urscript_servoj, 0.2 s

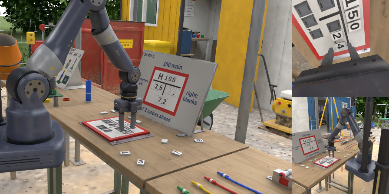R joints -19 41 100 0 39 -88, 442 135 41, 0 0 -100, 95 30 0, 45. Torso joints 516. Base. Camera 70 -1060 486, 34 91 -24, 94 -34 6
servoj([-0.3393, 0.7171, 1.7449, -0.0039, 0.6792, -1.5332])
rq_move(151)
set_torso([0.516])
set_base([0.000, 0.000, 0.0000])

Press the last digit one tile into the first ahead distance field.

servoj([-0.2912, 0.6594, 1.7899, -0.0047, 0.6929, -1.5371])
